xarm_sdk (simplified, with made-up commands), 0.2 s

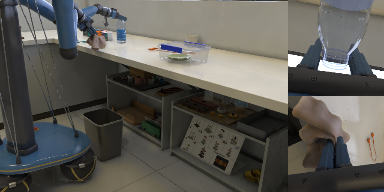R 454 -92 863, 63 -23 -74, 70 -26 67, 8. L 866 -30 936, 84 -42 -34, 44 90 0, 55. Base. Camera -976 -1330 1091, 81 49 -33, 52 -86 0
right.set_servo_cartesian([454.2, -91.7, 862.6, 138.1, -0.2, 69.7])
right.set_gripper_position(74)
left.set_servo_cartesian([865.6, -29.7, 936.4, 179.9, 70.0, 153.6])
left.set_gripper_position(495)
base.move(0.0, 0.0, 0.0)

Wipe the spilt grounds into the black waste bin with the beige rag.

right.set_servo_cartesian([454.2, -91.7, 862.8, 137.8, -0.2, 69.8])
right.set_gripper_position(37)
left.set_servo_cartesian([865.5, -29.7, 936.7, 179.7, 70.1, 153.5])
left.set_gripper_position(469)
base.move(0.0, 0.2, 0.0)
